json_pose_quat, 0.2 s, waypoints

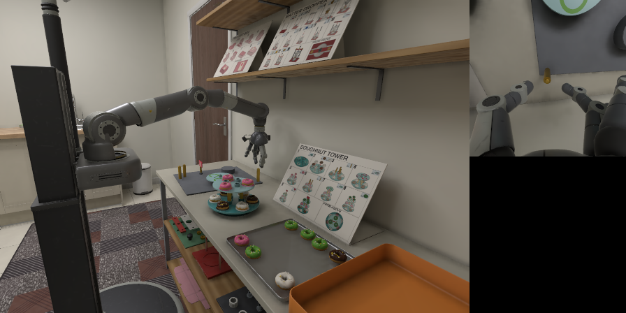R 813 125 883, 0 0 -100, 19 98 0, 55, tips 0 -40 176, 30 125 157, 0 38 178, -30 122 159. Base. Camera 52 -991 1246, 46 85 -24, 88 -48 0
{"arm": {"position": [0.813, 0.125, 0.883], "rotation": [0.001, -0.095, -0.995, 0.001], "gripper": 0.055, "thumb": [0.000, -0.040, 0.176], "index": [0.030, 0.125, 0.157], "middle": [0.000, 0.038, 0.178], "ring": [-0.030, 0.122, 0.159]}, "base": [0.000, 0.000, 0.000]}

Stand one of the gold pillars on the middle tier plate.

{"arm": {"position": [0.813, 0.125, 0.865], "gripper": 0.048, "thumb": [0.000, -0.037, 0.175], "index": [0.030, 0.124, 0.158], "middle": [0.000, 0.035, 0.177], "ring": [-0.030, 0.124, 0.158]}}
